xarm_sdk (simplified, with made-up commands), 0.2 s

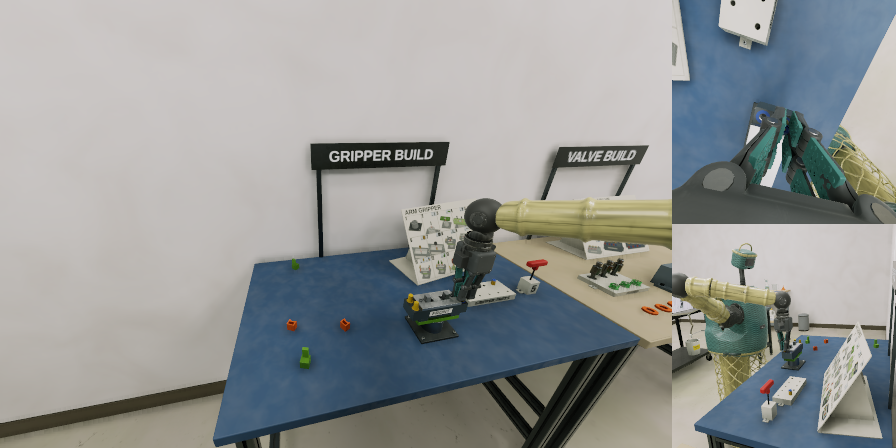R 643 -383 133, -1 0 -100, -98 -17 1, 7. Base. Camera 143 -4 559, 92 -3 -39, -3 -100 0
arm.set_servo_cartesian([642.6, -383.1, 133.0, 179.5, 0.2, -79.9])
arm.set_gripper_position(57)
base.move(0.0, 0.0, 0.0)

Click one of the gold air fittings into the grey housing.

arm.set_servo_cartesian([641.9, -382.8, 134.4, 179.5, 0.3, -79.9])
arm.set_gripper_position(171)
